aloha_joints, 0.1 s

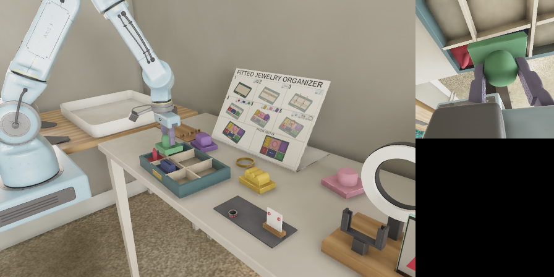R joints 9 28 -13 127 6 31 -35, 435 -133 119, 1 0 -100, -11 -99 0, 40. Torso joints 490. Camera -28 -949 481, 57 73 -37, 78 -63 -5
[0.166, 0.483, -0.222, 2.211, 0.107, 0.537, -0.606, 0.56, 0.490]

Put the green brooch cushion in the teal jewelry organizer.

[0.313, 0.504, -0.207, 2.182, 0.083, 0.544, -0.738, 0.42, 0.490]
